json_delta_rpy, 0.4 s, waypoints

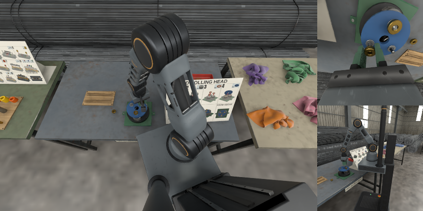R 381 115 134, 0 0 -100, -10 99 1, 25. Base. Head -20 63. Camera -1 145 800, 43 -16 -89, -34 -94 0

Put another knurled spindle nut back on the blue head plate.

{"arm": {"position": {"x": -0.1, "y": -0.3, "z": -14.4}, "rotation": {"roll": 0.0, "pitch": -0.1, "yaw": 0.0}, "grip": 0.00}, "base": {"forward": -0.1, "left": 0.0, "turn_left": 0.0}, "head": {"pan": 0.1, "tilt": -0.2}}
